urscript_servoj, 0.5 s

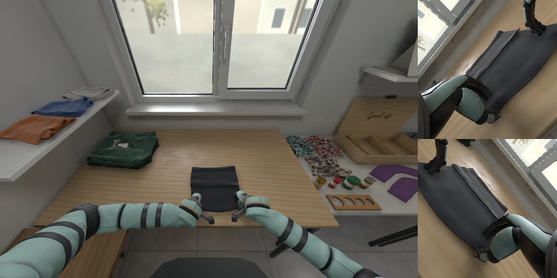R joints 11 32 -44 112 26 -81 72, 376 -140 873, 0 0 -100, 99 12 0, 31, tips 13 18 105, 18 61 105, 4 61 105. L joints 40 30 -80 107 34 -95 118, 364 50 873, 0 0 -100, -100 4 0, 31, tips 13 -18 104, 18 -61 105, 4 -61 105. Torso joints 391. Base. Head 0 40. Camera 85 0 1531, 75 0 -66, 0 -100 0
servoj([0.1850, 0.5577, -0.7690, 1.9485, 0.4460, -1.4102, 1.2565]) # right
rq_move(157) # right
set_thumb([0.013, 0.018, 0.105]) # right
set_index([0.018, 0.061, 0.105]) # right
set_middle([0.004, 0.061, 0.105]) # right
servoj([0.7000, 0.5301, -1.3880, 1.8637, 0.5972, -1.6562, 2.0525]) # left
rq_move(158) # left
set_thumb([0.013, -0.018, 0.104]) # left
set_index([0.018, -0.061, 0.105]) # left
set_middle([0.004, -0.061, 0.105]) # left
set_torso([0.391])
set_base([0.000, 0.000, 0.0000])
set_head([0.0000, 0.7000])

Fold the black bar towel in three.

servoj([0.1750, 0.5544, -0.7827, 1.9164, 0.4117, -1.3644, 1.2515]) # right
set_thumb([0.013, 0.017, 0.105]) # right
set_index([0.018, 0.060, 0.105]) # right
set_middle([0.004, 0.061, 0.104]) # right
servoj([0.6876, 0.5191, -1.4030, 1.8286, 0.5628, -1.6205, 2.0486]) # left
set_middle([0.004, -0.060, 0.105]) # left
set_base([0.000, 0.000, -0.0002])
